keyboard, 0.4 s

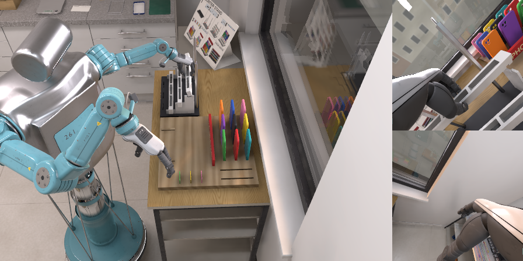R -123 859 646, 0 100 0, 84 0 -54, 96, tips 15 -12 123, 21 106 124, 4 106 125. L -46 1284 1552, 16 98 6, -99 16 -2, 17, tips 16 -28 124, 21 -60 126, 5 -61 125. Base. Camera 1466, 0 75 67, 100 0 0

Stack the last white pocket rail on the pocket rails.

L> d1 f11 w1 x15
